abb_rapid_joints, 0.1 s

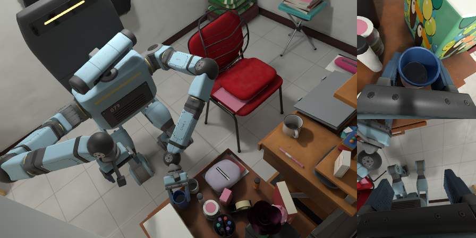R joints 127 34 -100 89 -60 101 -125, 577 -195 419, 0 0 -100, 0 -100 0, 94. L joints 109 7 -121 89 30 -38 -79, 714 -101 178, 78 -45 -42, -50 -86 -1, 54. Torso joints 126. Camera 1093 -133 1191, -56 22 -80, 60 77 -21
T_ROB_R: MoveAbsJ [126.8,34.2,-100.5,88.9,-59.8,101.2,-125.1], vmax, fine, tool0;
T_ROB_R: g_MoveTo 94.0;
T_ROB_L: MoveAbsJ [109.4,6.6,-120.7,89.2,29.6,-37.7,-78.9], vmax, fine, tool0;
T_ROB_L: g_MoveTo 54.4;
Set_torso [126.1];

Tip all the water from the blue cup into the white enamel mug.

T_ROB_L: MoveAbsJ [109.8,6.6,-120.7,89.3,30.0,-37.6,-79.1], vmax, fine, tool0;
T_ROB_L: g_MoveTo 44.4;
